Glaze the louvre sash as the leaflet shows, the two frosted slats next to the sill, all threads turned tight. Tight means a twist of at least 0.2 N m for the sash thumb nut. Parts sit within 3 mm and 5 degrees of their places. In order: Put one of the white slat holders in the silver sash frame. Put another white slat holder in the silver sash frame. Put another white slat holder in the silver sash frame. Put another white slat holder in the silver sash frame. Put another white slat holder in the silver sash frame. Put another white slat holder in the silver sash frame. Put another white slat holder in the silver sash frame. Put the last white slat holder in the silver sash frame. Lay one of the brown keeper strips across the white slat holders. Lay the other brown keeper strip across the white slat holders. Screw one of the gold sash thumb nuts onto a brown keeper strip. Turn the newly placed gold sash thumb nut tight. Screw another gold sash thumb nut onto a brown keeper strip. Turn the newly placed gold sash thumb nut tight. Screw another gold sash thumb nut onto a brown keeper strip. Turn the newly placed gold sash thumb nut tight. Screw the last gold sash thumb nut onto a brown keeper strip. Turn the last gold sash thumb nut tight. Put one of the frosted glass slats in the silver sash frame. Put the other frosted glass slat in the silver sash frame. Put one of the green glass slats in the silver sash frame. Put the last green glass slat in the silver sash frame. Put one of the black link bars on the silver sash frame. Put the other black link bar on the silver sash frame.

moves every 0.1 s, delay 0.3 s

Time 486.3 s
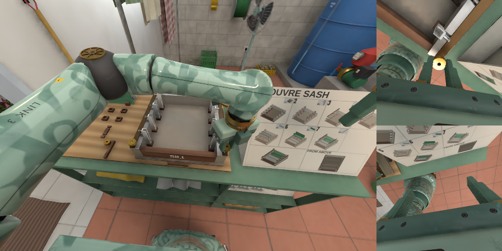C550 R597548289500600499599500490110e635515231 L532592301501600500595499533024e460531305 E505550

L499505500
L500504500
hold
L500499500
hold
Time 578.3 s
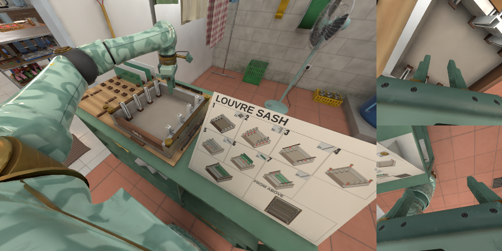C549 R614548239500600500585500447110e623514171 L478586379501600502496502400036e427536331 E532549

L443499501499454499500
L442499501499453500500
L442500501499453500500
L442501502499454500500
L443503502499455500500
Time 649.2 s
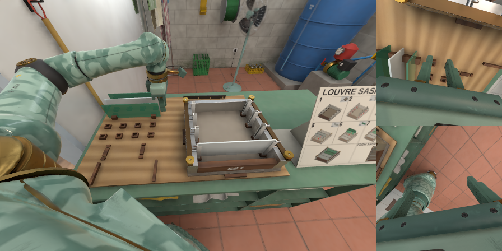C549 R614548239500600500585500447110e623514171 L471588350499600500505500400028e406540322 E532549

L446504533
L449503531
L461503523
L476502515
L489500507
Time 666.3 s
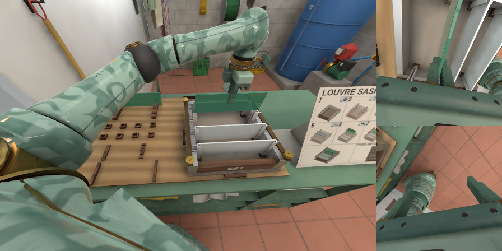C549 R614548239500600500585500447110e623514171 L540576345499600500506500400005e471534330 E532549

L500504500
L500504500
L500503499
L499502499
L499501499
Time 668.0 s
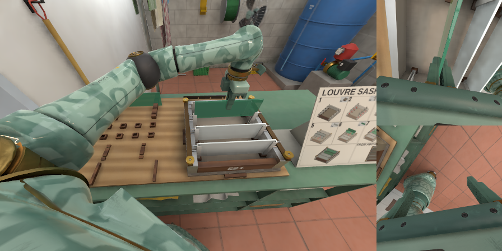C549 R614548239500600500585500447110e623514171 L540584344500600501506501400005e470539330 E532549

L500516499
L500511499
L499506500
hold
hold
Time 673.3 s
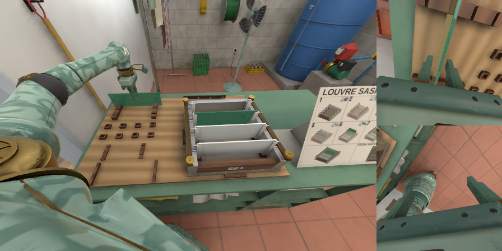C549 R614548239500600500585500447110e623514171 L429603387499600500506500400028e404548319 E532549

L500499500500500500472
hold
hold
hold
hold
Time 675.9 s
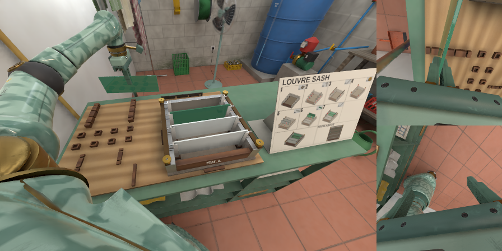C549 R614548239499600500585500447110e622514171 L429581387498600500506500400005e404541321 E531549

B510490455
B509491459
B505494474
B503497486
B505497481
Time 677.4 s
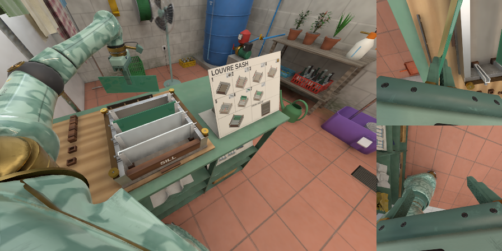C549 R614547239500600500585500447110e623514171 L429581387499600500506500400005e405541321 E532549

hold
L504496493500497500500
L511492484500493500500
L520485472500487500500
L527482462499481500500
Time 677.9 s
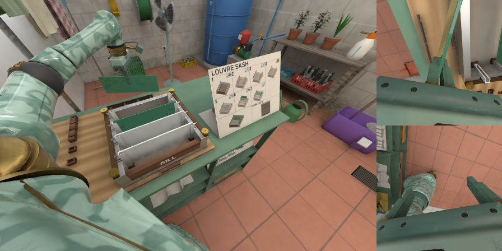C549 R614547239500600499585500447110e623514171 L429581386499600500507500400005e405541321 E532549

L530484457499479500500
L530489458499480499500
L523495467499485499500
L515500479498490500500
L507502490
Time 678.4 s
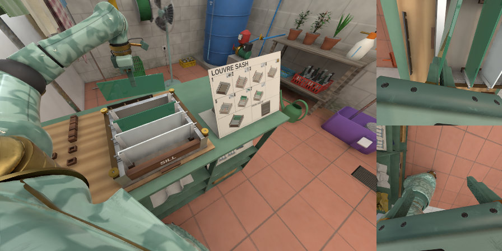C549 R614548239500600499585500447110e623514171 L442575369498600500537501407005e398538316 E532549

L502500497
hold
hold
L500500499501500499500
L500502500
L500503500501500500500
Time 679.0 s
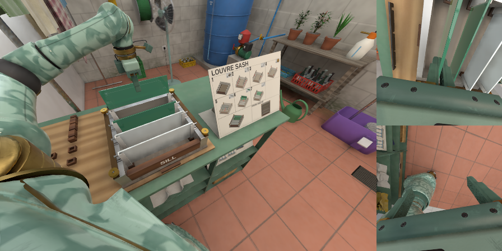C549 R614547239500600500585500447110e623514171 L448575361499600499548499412005e397537315 E532549

L500504500501500500500
L500504499
L500504499
L500504499
L500504500
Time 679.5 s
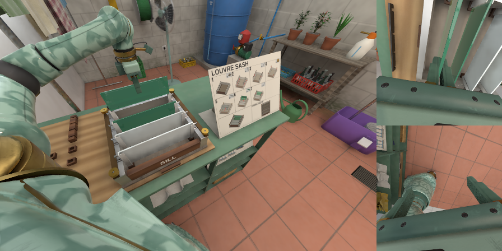C549 R614548239500600500585500447110e623514171 L448577361500600500548500412005e396538314 E532549

L499502500
L500500499
L500499499
hold
hold
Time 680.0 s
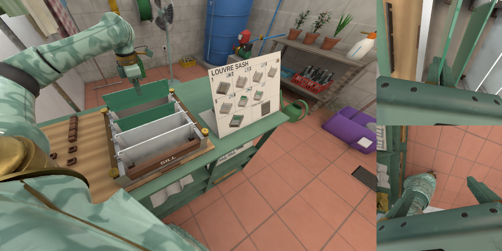C549 R614548239500600500585500447110e623514171 L448579361500600500548500412005e396538314 E532549

L500503500
L500509500
L499515499
L499520499
L500522499
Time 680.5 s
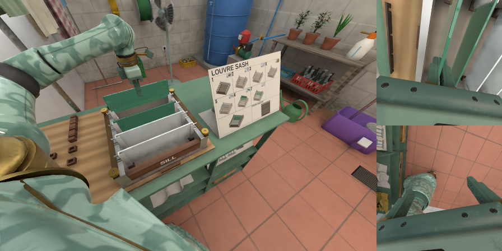C549 R614548239500600500585500447110e623514171 L448581362500600500548500412005e396538314 E532549

L500521499
L500519499
L499516500
L500511500
L500506499
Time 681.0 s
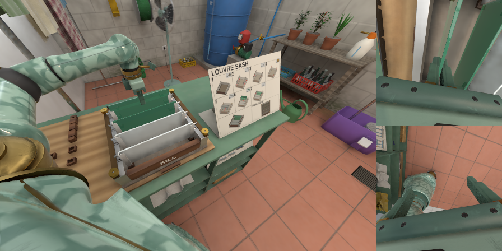C549 R614548239500600500585500447110e623514171 L448594361500600500548500412005e395541313 E532549

hold
hold
hold
L500500500500500500510
hold
hold
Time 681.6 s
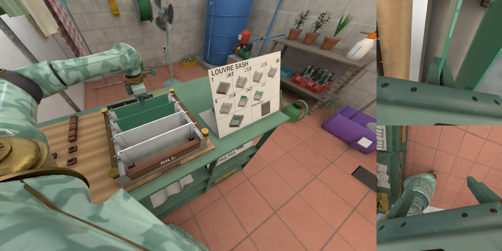C549 R614548239500600500585500447110e623514171 L448597361499600500548500412005e395542313 E532549

hold
L500498499
L500490499
L500481500500499500500
L503474501500497500500
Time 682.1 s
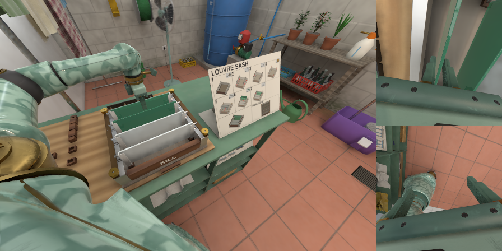C549 R614548239500600500585500447110e623514171 L448597361499600500548500412015e395542313 E532549

L507471502500493500500
L517479504499484501500
L528490507499474501500
L538497510499465502500
L544499512499459503500
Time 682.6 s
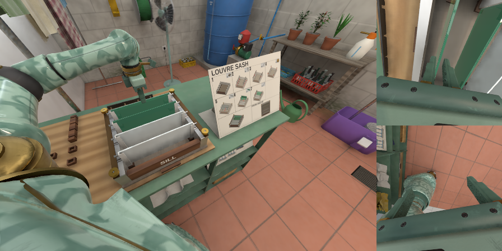C549 R614548239500600500585500447110e623514171 L449587362499600500552501415015e396540314 E532549

L546499512500457503500
L546500512501456503500
L546505513501456503500
L546511513501457503500
L542518511502461503500
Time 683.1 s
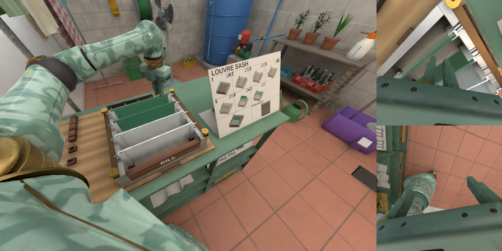C549 R614548239500600499585500447110e622514171 L472585368495600497596504473015e420538328 E532549

L534524509502467503500
L522532506502478501500
L511537503501489500500
L504533501501496500500
L501524500
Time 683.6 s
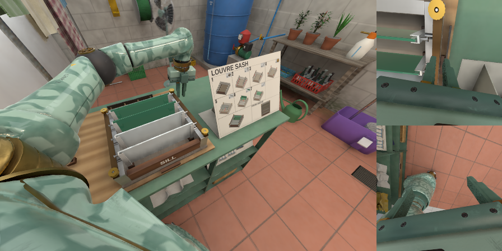C549 R614548239500600500585500447110e622514171 L493592374492600494592510539015e440538333 E532549

L499512500
L499504500500500499500
hold
hold
L500505500501500500500
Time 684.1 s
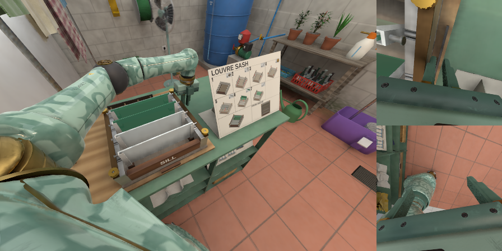C549 R614548239500600500585500447110e622514171 L496607375492600495587510548015e445545333 E532549

L500511501
L500514501501501500500
L499514500
L500511499
L500508499
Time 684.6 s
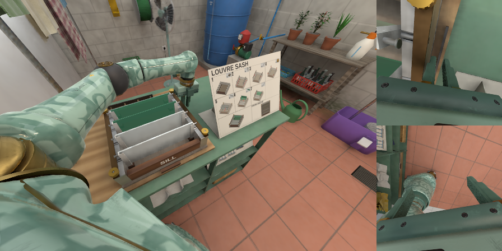C549 R614548239500600500585500447110e623514171 L496609375492600495587509548015e445547333 E532549

L500504500
hold
hold
L500499499500500500485
hold
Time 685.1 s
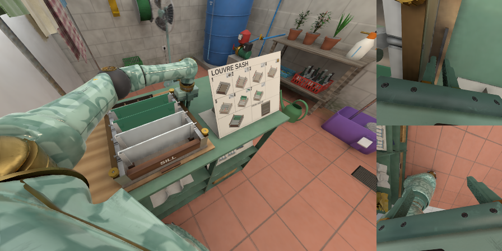C549 R614548239500600500585500447110e622514171 L496615376492600496588509547015e445549332 E532549

hold
hold
L500498500
L500492500
L500482499
L499467499
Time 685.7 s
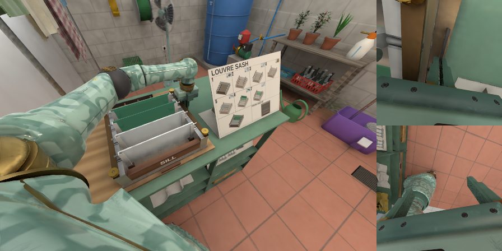C549 R614548239500600500585500447110e622514171 L496615376492600496588509547004e445549332 E532549

L499455499
L499447500
L499446499
L495455496
L490468493
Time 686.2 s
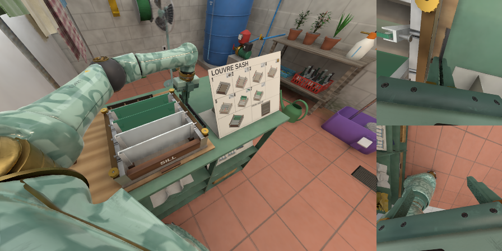C549 R614548239500600500585500447110e623514171 L496596376492600496588508547004e443540333 E532549

L481486488500499500500
L475501483
L478510486
L487512492
L495508496
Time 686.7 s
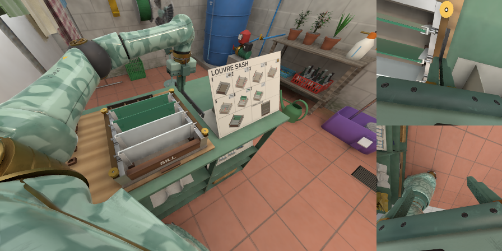C549 R614548239500600500585500447110e623514171 L489583371492600497587508548004e433533332 E532549

L498503498
hold
L500499500500500499500
L500499500
hold
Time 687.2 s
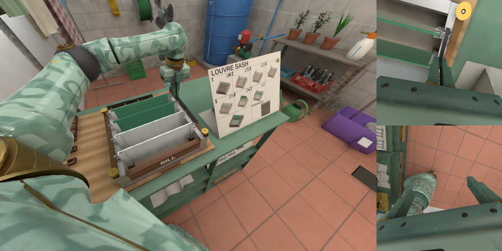C549 R614548239500600500585500447110e623514171 L485586368492600496587509548004e429535331 E532549

hold
L500502500501500498500
L500504500502500496500
L499504499502500496500
L499504499
L500505500
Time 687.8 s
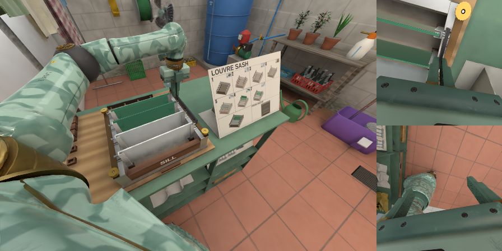C549 R614548239500600500585500447110e622514171 L485587368494600497587507548004e428535331 E532549

L500505500
L500505499
L499505499
L499505500
L500504500
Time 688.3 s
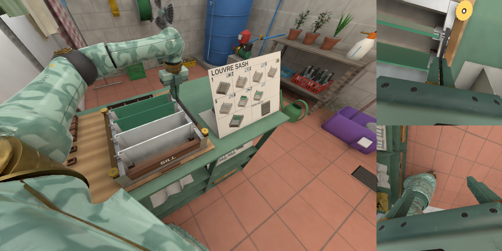C549 R614548239500600500585500447110e622514171 L485590368497600499588503548004e426538330 E532549

hold
L500500499
hold
hold
L499500500500500500524
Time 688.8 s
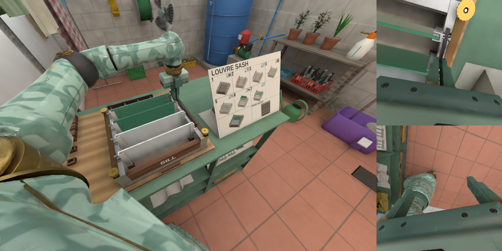C549 R614548239500600500585500447110e622514171 L485592368497600499588503548004e426538330 E532549

hold
hold
hold
L500498499
L499490500500501500500
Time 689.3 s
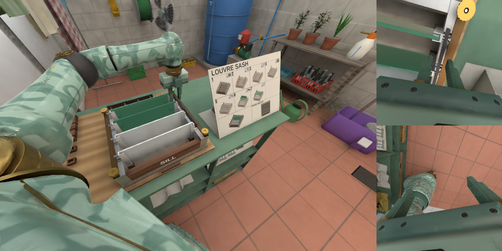C549 R614548239500600500585500447110e623514171 L485592368497600499588503548028e426538330 E532549

L496483501500503500500
L485483505500509500500
L473487509500517500500
L460492515500527500500
L449498519500535500500
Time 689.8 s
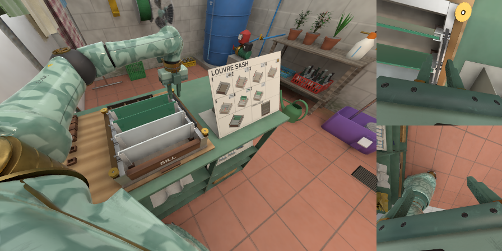C549 R614548239500600500585500447110e622514171 L484588369497600499589503545028e425537330 E532549

L443505520500538499500
L443512520500538499500
L445519520500537500500
L447525520501537500500
L447528520501537500500
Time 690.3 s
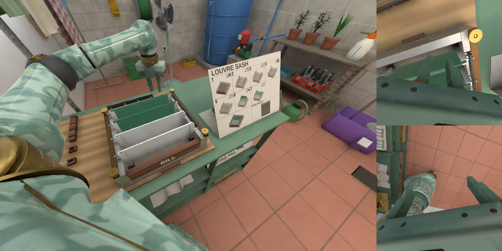C549 R614547239500600500585500447110e623514171 L455587379499600500598501481028e411540324 E532549

L447528519501536500500
L451526518501533500500
L457523516501529500500
L469516511501522500500
L481510507501513500500
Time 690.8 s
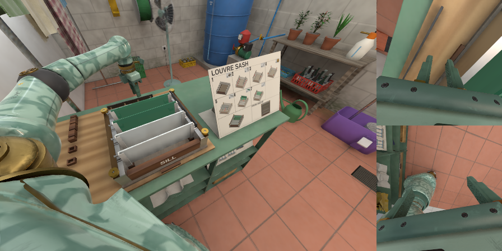C549 R614547239500600500585500447110e623514171 L426602390499600500564500423028e406546321 E532549

L492504504501506500500
hold
L500500500
hold
hold
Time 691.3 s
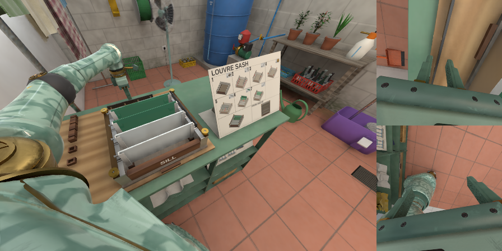C549 R614547239500600500585500447110e623514171 L417607393500600500545500411028e408548322 E532549

hold
L500503500500500501500
L501508500
L501513500500500501500e503501502
L500515500
L500513500
L500510500
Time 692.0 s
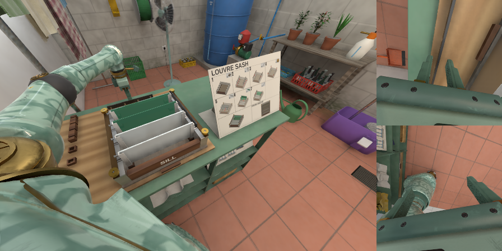C549 R614548239500600500585500447110e623514171 L417609393499600500545501411028e408549322 E532549

L500505500
hold
hold
L500499500500500500472
hold
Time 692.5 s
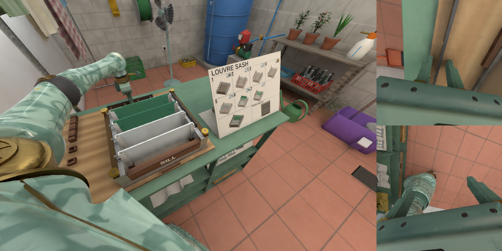C549 R614548239500600500585500447110e623514171 L417615393498600500545501411028e410551322 E532549

hold
hold
L500498499
L500491499
L499483500
L499478500
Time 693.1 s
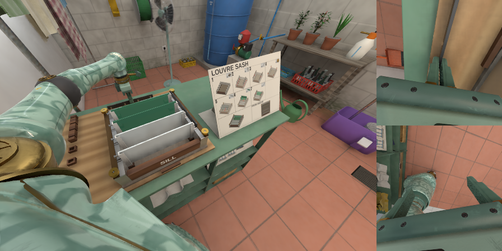C549 R614548239500600500585500447110e623514171 L417615394498600500545501411004e410551322 E532549

L500478499
L500486499
hold
hold
hold
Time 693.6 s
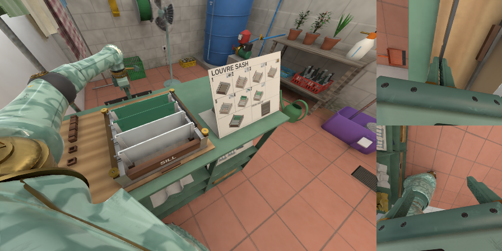C549 R614548239500600500585500447110e623514171 L417606394498600500545501411004e408547322 E532549

B500500501
B500500510
L500499500 B500499527
B499498543
B499498554
